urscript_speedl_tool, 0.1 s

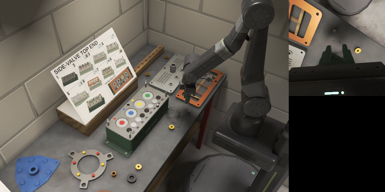R 215 1022 985, 0 100 0, 3 0 -100, 28. Base. Camera 1149, 0 71 70, 100 0 0

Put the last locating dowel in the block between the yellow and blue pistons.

speedl(in_tool([0.075, -0.014, 0.166, 0.00, 0.00, 0.00]), a=5)
rq_move(191)
set_base([0.000, 0.000, 0.00])
